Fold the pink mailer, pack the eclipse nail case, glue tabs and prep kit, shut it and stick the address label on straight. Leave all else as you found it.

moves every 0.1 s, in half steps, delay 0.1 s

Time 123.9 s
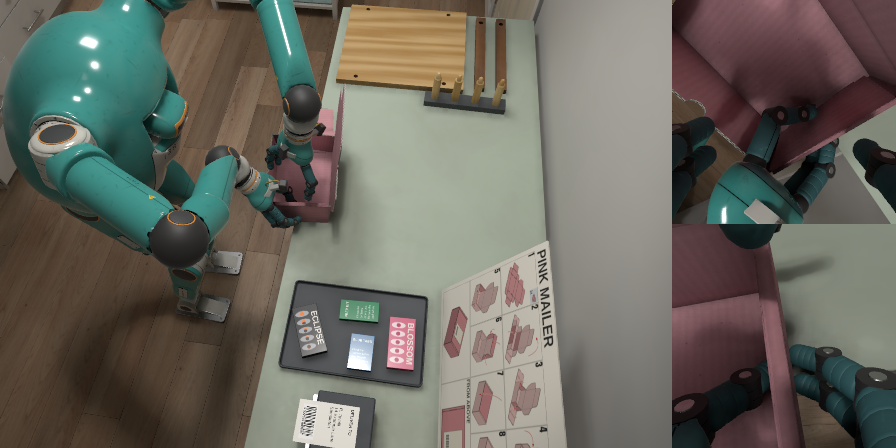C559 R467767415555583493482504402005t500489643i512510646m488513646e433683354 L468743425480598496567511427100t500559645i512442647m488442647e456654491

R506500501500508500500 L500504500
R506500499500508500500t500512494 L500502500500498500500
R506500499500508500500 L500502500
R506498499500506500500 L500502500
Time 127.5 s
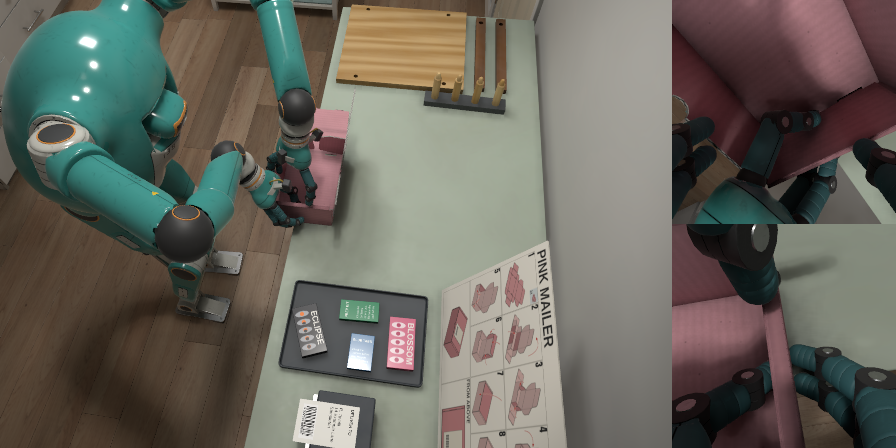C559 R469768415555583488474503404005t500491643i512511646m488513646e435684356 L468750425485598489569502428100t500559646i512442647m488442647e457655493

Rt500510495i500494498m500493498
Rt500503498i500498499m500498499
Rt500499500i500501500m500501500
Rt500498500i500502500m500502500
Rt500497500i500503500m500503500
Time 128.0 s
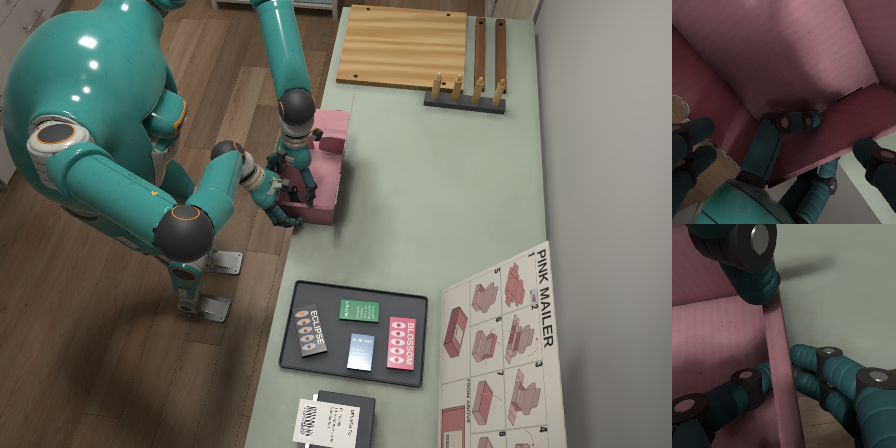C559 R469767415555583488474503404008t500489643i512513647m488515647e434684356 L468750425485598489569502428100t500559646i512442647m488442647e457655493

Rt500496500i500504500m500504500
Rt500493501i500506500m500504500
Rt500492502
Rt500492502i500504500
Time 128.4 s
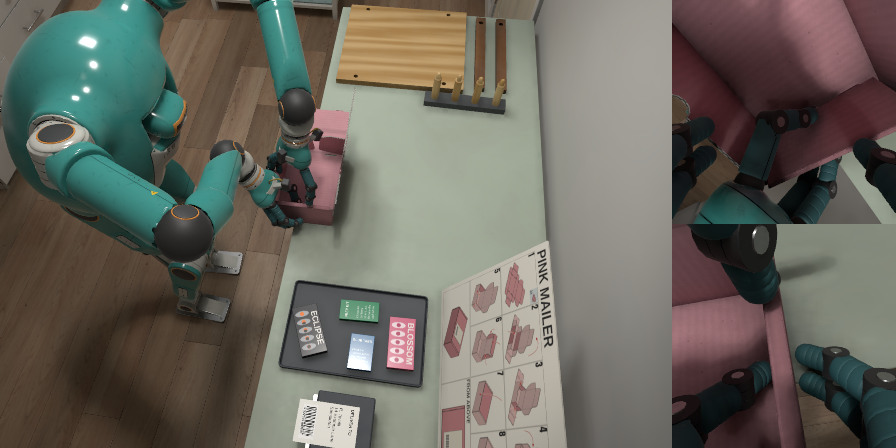C559 R469767415555583488474503404023t500480645i512519647m488520647e434684356 L468750425485598489569502428100t500560646i512442647m488442647e457655493

Rt500494501
Rt500496501 Lt500501501
Lt500501500
hold
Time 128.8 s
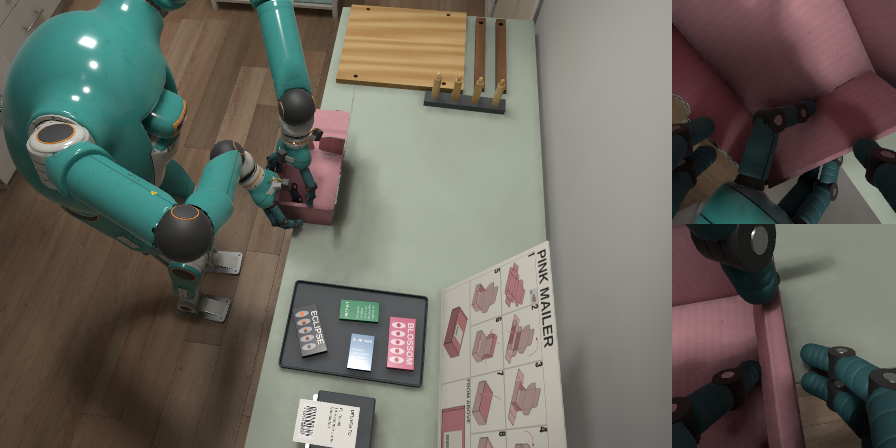C559 R469767415555583488474503404029t500474646i512520647m488520647e434684356 L468750425485598489569502428100t500560646i512442647m488442647e457655493

Rt500501500
Rt500502500
Rt500503500 Lt500501501
Rt500504499
hold
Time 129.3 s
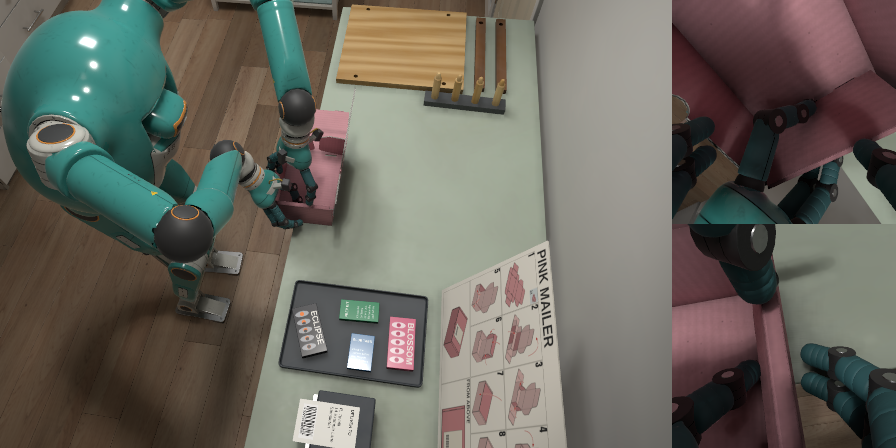C559 R469767415555583488474503404027t500476646i512520647m488520647e434684356 L468750425485598489569502428100t500560645i512442647m488442647e457655493

Rt500504499
R506504499
R508504497t500503499 Lt500500502
R508504497
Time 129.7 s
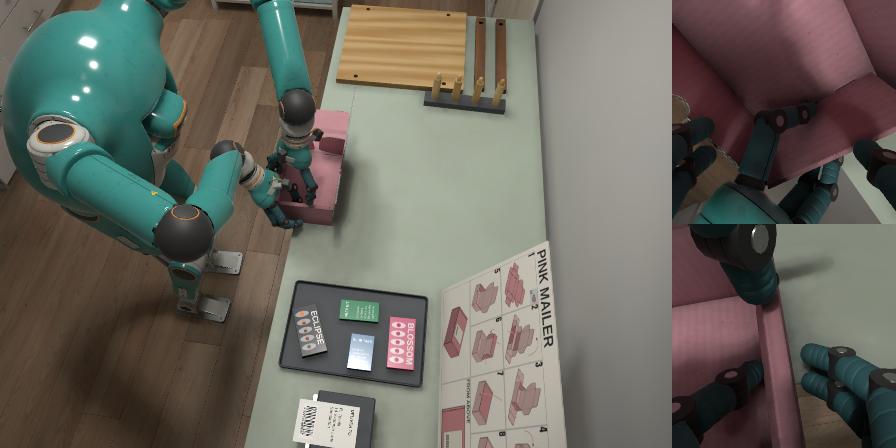C559 R469767415555583488474503404025t500478646i512520647m488520647e434684356 L468750425485598489569502428100t500560645i512442647m488442647e457655493

R506504497
hold
hold
R504502497500496500500t500499500i500495500m500495500
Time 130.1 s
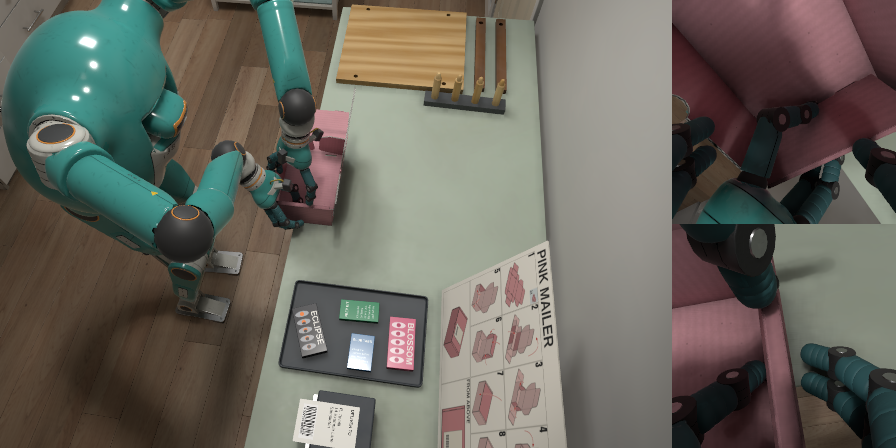C559 R470767415555583488474503404024t500479645i512520647m488520647e434684356 L468750425485598489569502428100t500559646i512442647m488442647e457655493

R502500498500490500500t500506498i500494498m500494498
R500500498500488500500t500516494i500488495m500488495e492486489
R500500498500486500500t500525488i500483492m500483492 L502538510
R502500498500486500500t500522489i500484493m500484493 L501526506
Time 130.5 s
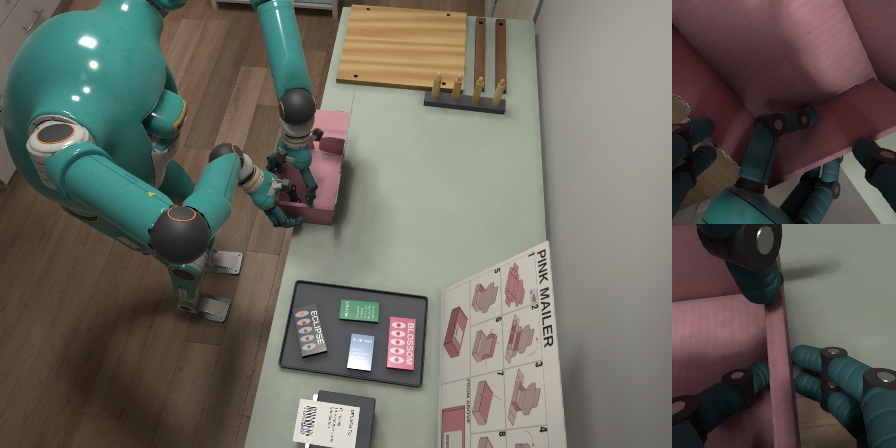C559 R469767415556583492482503402005t500490641i512511644m488512644e433682354 L468750425485598489569502428100t500559646i512442647m488442647e457655493

R500500500500488502500t500515493i500485494m500484493 L500514502
R500498500t500513494i500486495m500485494 L500500498514500512500
R500498500502498500500t500512495i500488495m500487495 L498486500t500501500
Rt500511496i500489496m500489496 L502472524e496484511
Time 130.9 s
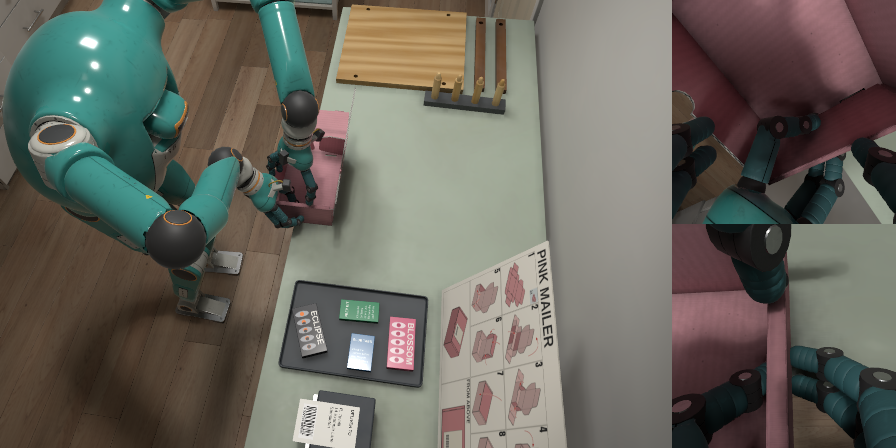C559 R469767415556583496487504401004t500489642i512510644m488510644e431682352 L468748425482598494569509428100t500559647i512442647m488442647e457656491

Rt500509497i500491497m500491497 L509462553501498504500t500500499
Rt500507497i500493497m500492497 L513466583495494505500
Rt500505498i500495498m500494498 L514478601491490508500
Rt500502499i500497499m500497499 L509482608485486509500
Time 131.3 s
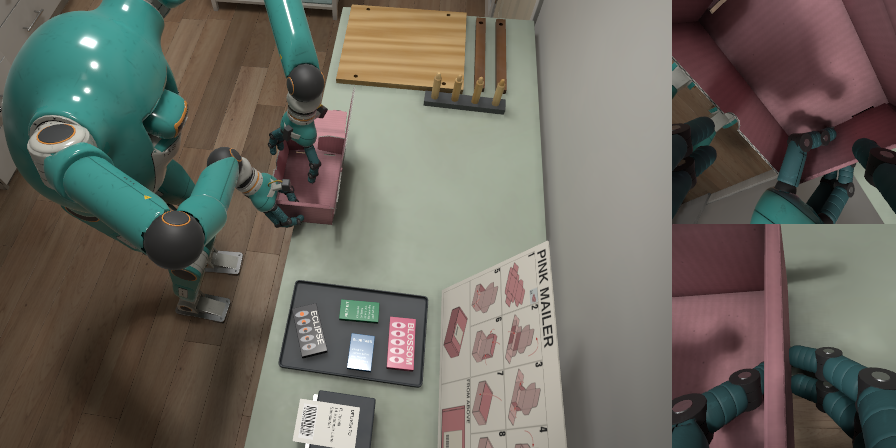C559 R469766415556583496488504401005t500489643i512510644m488511645e431681352 L471741441479597490572508431100t500559646i512442647m488442647e458648509

Rt500501500i500498499m500498499 L501484611479484510500e495484643
Rt500500501i500499499m500498499 L495490612473480511500
Ri500498500 L492496603472478513500
Rm500498500 L493502564483486509500
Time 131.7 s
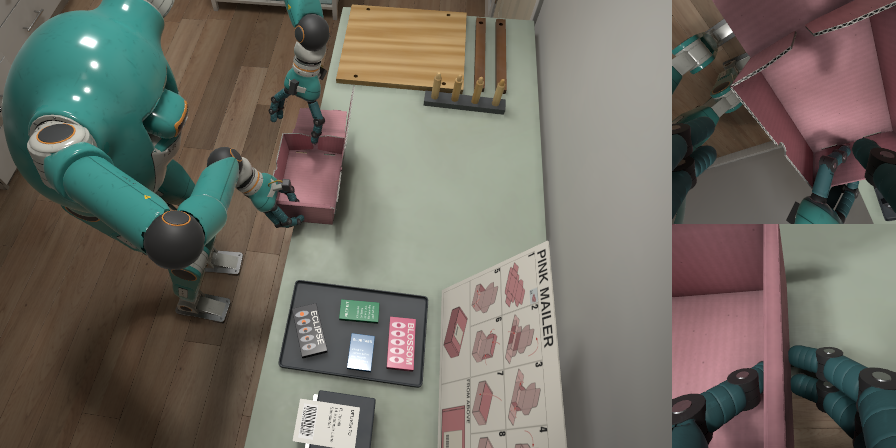C559 R469766415556583496487504401007t500487644i512511644m488511645e431681352 L470738465475591468581502442100t500559646i512442647m488442647e454648542

Ri500499500
Rt500501500i500499500m500499500 L500502498500500502500
Rt500500501
Rt500499501i500501501m500501501
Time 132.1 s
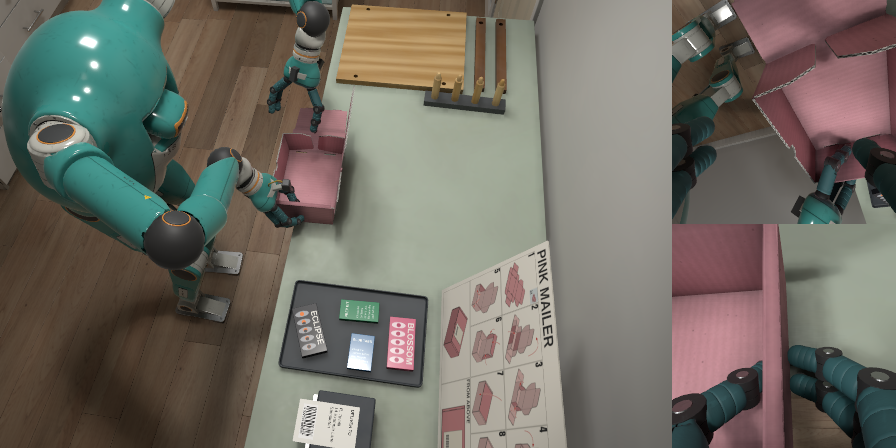C559 R469766415556583496487504401008t500486645i512511645m488511645e431681352 L469738467474590465582502443100t500559646i512442647m488442647e453649546

hold
R498504500i500501501
R496504501i500501500
Ri500501500m500501500
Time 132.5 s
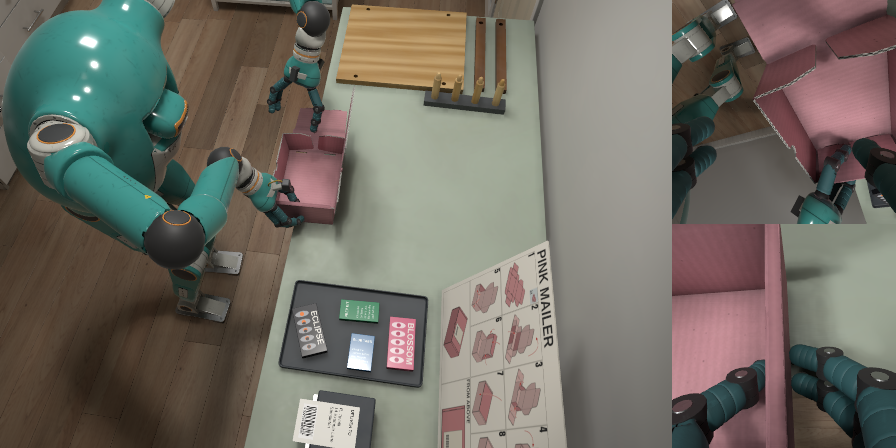C559 R469767415556583496487504401011t500485646i512512646m488513646e431682352 L470738467474590465582502443100t500559646i512442647m488442647e454649546

hold
hold
L498512547483484507500t500506500i500493500m500493500
R500500500 L500528589466470514500t500515500i500485500m500485500
